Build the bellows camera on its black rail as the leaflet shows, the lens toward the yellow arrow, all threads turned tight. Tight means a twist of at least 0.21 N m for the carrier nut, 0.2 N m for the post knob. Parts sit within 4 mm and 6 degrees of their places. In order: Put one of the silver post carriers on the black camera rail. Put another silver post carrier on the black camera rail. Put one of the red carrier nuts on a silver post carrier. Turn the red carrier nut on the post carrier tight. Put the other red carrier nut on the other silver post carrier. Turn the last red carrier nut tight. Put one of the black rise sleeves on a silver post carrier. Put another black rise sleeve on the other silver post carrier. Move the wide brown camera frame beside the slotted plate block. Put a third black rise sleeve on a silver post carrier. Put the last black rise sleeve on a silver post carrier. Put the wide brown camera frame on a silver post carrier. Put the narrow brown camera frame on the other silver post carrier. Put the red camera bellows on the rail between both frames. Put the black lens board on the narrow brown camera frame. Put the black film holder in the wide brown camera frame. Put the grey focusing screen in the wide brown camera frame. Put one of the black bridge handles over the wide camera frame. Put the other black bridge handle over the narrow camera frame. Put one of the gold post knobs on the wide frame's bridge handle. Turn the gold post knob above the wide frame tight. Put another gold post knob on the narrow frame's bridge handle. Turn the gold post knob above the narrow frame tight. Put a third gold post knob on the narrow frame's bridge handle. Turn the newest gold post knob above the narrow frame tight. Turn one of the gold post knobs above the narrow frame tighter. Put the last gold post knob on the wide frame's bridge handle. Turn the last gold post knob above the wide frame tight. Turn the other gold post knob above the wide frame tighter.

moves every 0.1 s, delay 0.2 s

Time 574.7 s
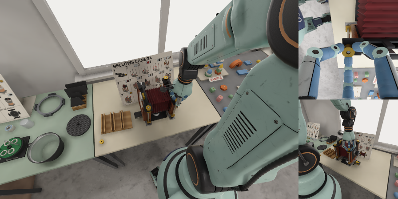C555 R535631339500600499526501597020t500483646i517508646m485509646e540507276

R501499500500499500500t500498500i501501500m498501500
R500500500500475500500t500496500i503502500m497502500
R500500500500455500500m497502500
R500500500500448500500
R500500500500448499500t500499500i501501500m498501500
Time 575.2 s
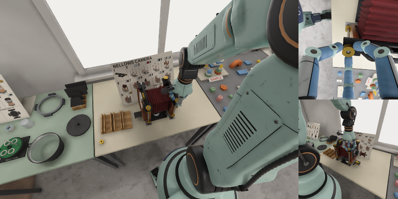C555 R535631339500600499504501600026t500479647i519509647m483510646e539507276

R500500500500448499500i500501500
R500500500500455500500i500501500
R500500500500476500500m499500500
R500500500500493500500
hold
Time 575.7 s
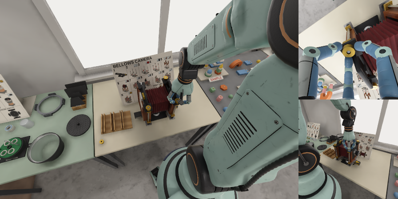C555 R535631339500600500425500566029t500478647i520511647m481512646e539507276

hold
R500500500500497500500t500505500i495498500m503498500
R500500500500495500500
R500500500500499500500t500505500i495498500m504498500
R500500500500506500500t500501500i499500500m504498501
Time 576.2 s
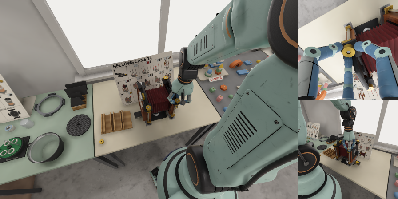C555 R535631339500600500422500562026t500480647i518510647m482511646e539507276

R500500500500524500500t500501499i498499499m500499500
R500500500500541500500t500506497i492495496m506496497
R500500500500548500500t500512495i485492492m511493493
R500500501500550500500t500514494i481491490m515491491
R500500501501550500500i481492490
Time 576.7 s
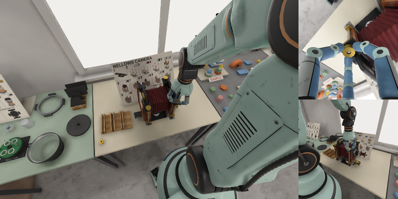C555 R535631339500600499454501589021t500482646i517508647m484510647e539507276

R501499501501547500500
R501499501500529501500i481494491
R501499501500510501500
R501499501
hold
